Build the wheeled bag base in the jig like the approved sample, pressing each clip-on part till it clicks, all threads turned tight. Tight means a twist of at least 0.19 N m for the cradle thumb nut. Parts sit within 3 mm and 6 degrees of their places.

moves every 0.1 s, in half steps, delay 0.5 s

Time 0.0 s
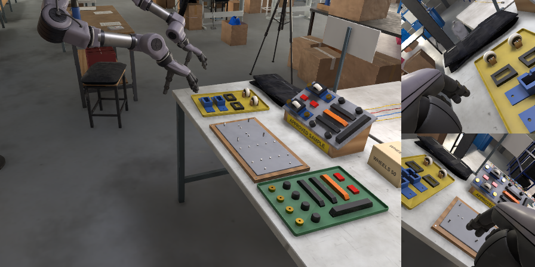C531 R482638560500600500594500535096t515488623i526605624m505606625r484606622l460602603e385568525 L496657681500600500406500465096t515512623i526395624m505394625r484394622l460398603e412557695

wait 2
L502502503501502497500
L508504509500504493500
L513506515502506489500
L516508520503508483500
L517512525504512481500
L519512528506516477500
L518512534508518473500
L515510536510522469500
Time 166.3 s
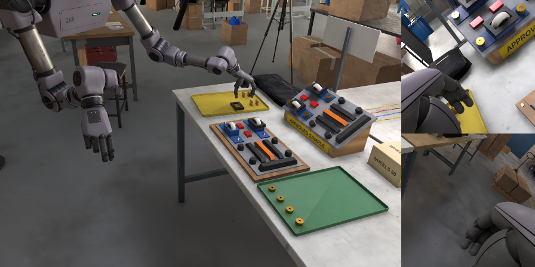C531 R433644455500600500536500407029t515525624i522569625m505569625r489540566l473538560e374633529 L556672629501600499404500471060t515491624i524415626m505416625r489460566l473462559e454622642

L500516498502500500500
hold
L500500500
hold
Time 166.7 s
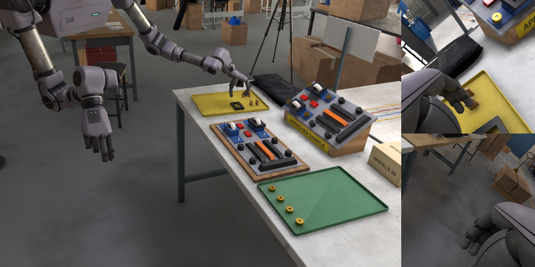C531 R433644455500600500536500407029t515525624i522569625m505569625r489540566l473538560e374633529 L552679645500600500404500473060t515491624i524415626m505416625r489460566l473462559e449618656

L500502500
L500518500
L498536500
L498544500
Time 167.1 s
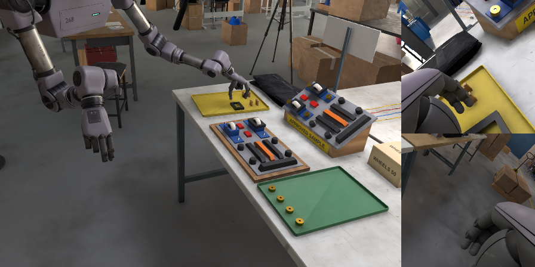C531 R433644455500600500536500407029t515525624i522569625m505569625r489540566l473538560e374633529 L552681645500600500404500474060t515491624i524415626m505416625r489460566l473462559e449619655

L498542500t500498500m500502500
L500530500t500494500i500504499m500505500
L500520500
Lt500495500i500504500m500505500
L500502500t500496500i500505500m500505500
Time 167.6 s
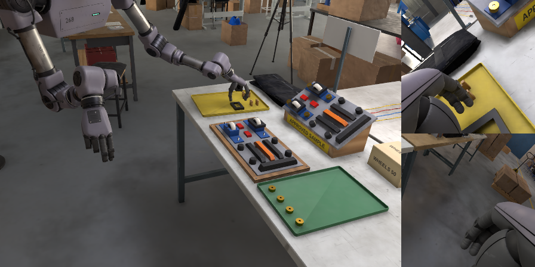C531 R433644455500600500536500407029t515525624i522569625m505569625r489540566l473538560e374633529 L552685645500600500404500474060t515491624i524415626m505416625r489460566l473462559e449620652

Lt500496500i500505500
Lt500501500i500505500m500499500
Lt500499500i500500501m500501500
Lt500491499i500503500m500504499r500500499l500500499
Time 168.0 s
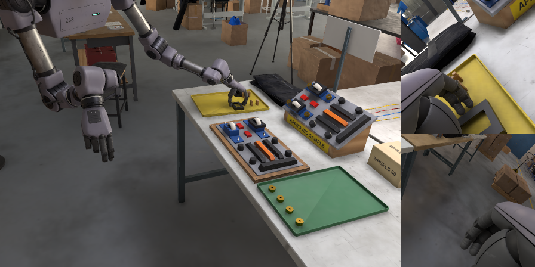C531 R433644455500600500536500407029t515525624i522569625m505569625r489540566l473538560e374633529 L552692645500600500404500474053t515487624i524418625m505420625r489460566l473462559e450622648

L500498500t501482498i500506499m500508498r500500497l500500497
L500486500t502479496i499510498m500510497
L500472496m500510498r500500497
L496458476t502479496i499511498m500511497r500500497l500500498
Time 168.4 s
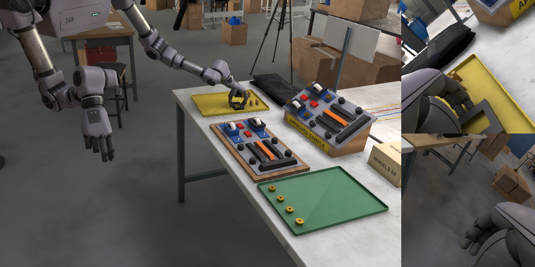C531 R433644455500600500536500407029t515525624i522569625m505569625r489540566l473538560e374633529 L552692645500600500404500474048t515486624i523422625m505422625r489460566l473462559e450622648

L489450451500498502500m500511498l500500498
L487452429r500500497l500500498
L485458415498498500500r500500497l500499498
L482464409498496500500
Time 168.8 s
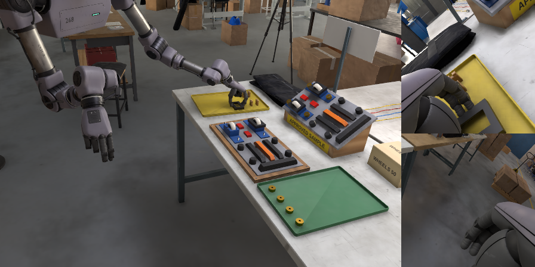C531 R433644455500600500536500407029t515525624i522569625m505569625r489540566l473538560e374633529 L552691645500600500404500473046t515484624i523423625m505423625r489460564l473462557e450621649

L480468407500496500500r500499497l500499498
L482470405
L482474407500498502500
L482476405500496502500r500499499l500499499
